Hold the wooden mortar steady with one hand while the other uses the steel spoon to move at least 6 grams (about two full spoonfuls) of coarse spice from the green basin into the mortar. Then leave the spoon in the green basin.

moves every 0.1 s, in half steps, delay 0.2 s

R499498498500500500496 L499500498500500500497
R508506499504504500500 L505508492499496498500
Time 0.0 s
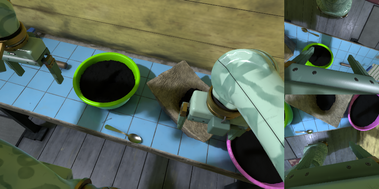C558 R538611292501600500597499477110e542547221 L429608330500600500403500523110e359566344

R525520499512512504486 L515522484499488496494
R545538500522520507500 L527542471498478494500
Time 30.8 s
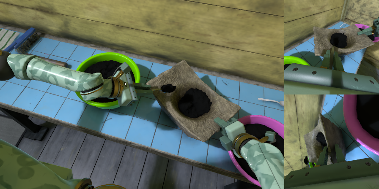C558 R569660319483564575543574447023e559592216 L511647342581553526526508404012e396613343

L558516472466500496500
L550516475464498494500
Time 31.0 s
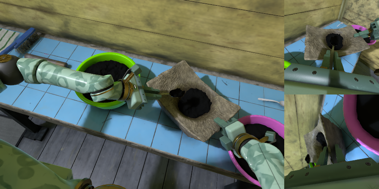C558 R569660319483564575543574447023e559592216 L518649339581555520526497403012e403615340

L535512485462496495500
L520508490463494497500
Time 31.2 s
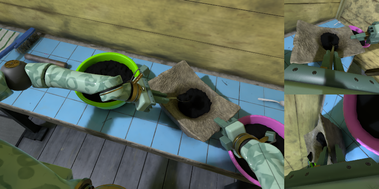C558 R569660319483564575543574447023e559592216 L524651336582556513526484405012e407617337

L509504495463492499500e508506493
L502502499465492498500
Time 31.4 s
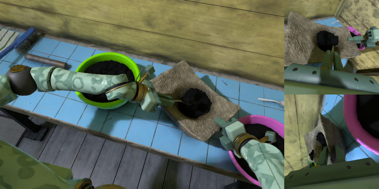C558 R569660319483564575543574447023e559592216 L527652335582557507528471409012e409619335

L500500500465492498500
L498500501463490499500
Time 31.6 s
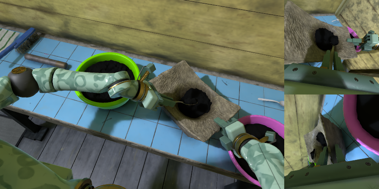C558 R569660319483564575543574447023e559592216 L527652335582557503530461413012e410619334

L499500498464490501500
L499500498465490498500
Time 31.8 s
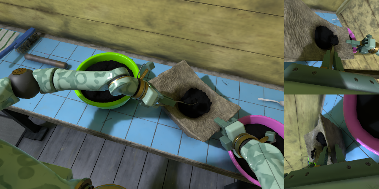C558 R569660319483564575543574447023e559592216 L527652335582557496534447422012e410621334

L499500498465490498500
L500500500465492498500
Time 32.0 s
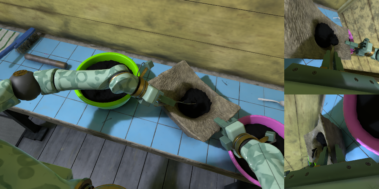C558 R569660319483564575543574447023e559592216 L527652335582557493536440429012e410622333

L500498500466492500500
L500498500466492500500
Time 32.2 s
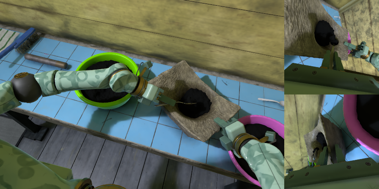C558 R569660319483564575543574447023e559592216 L527653335583555487538428442012e410625332

L500498500466492500500
L500498500470492499500
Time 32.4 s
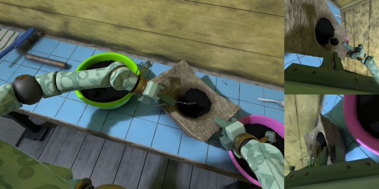C558 R569660319483564575543574447023e559592216 L527652335583553483540421453012e411626331

L500498500476492498500
L499498498485496499500
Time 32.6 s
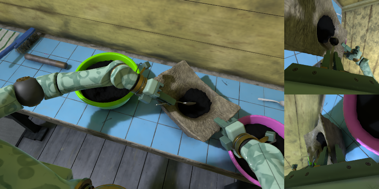C558 R569660319483564575543574447023e559592216 L527652335584551480541417462012e411626331

L499498498493498498500
hold
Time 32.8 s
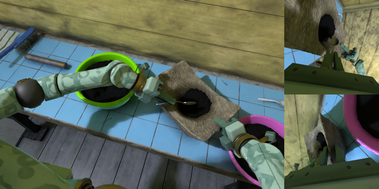C558 R569660319483564575543574447023e559592216 L527652335584549478542414470012e411628330

L500500500500500500500
hold
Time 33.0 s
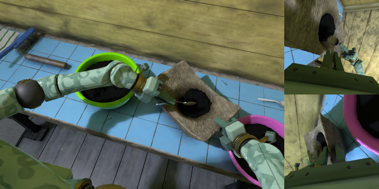C558 R569660319483564575543574447023e559592216 L527652335585548477542414471012e411628330

hold
L491492505505504502500
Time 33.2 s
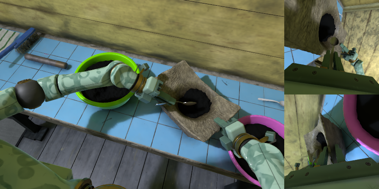C558 R569660319483564575543574447023e559592216 L528652335584548477542414471012e411628330

L483484511511508502500
L475476518520512503500
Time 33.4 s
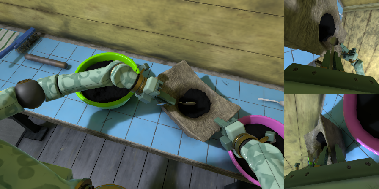C558 R569660319483564575543574447023e559592216 L527652335584549477542414470012e411627330

L470472522527516505500
L466468528530518506500
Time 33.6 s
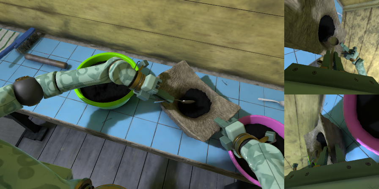C558 R569660319483564575543574447023e559592216 L525650336583551477541416465012e410626331

L464466529532518505500
L461468527532518505500
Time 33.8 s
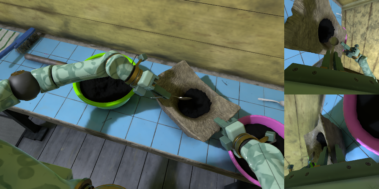C558 R569660319483563575543574447023e559592216 L521646340580556478540423450012e407621336

L457474529531520503500
L454480530531520503500
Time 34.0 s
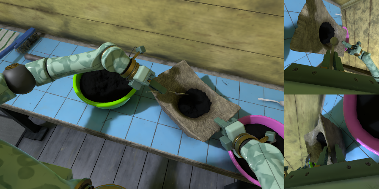C558 R569660319483563575543574447023e559592216 L518644343578559479538429441012e406619337

L450486532531520503500
L448492532530520501500
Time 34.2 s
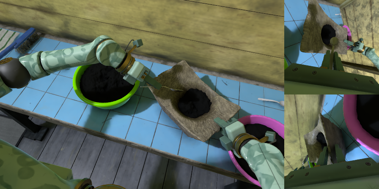C558 R569660319483563575543574447023e559593216 L513641346576562481534437430012e402615340

L445498531529522502500
L444498532529522502500
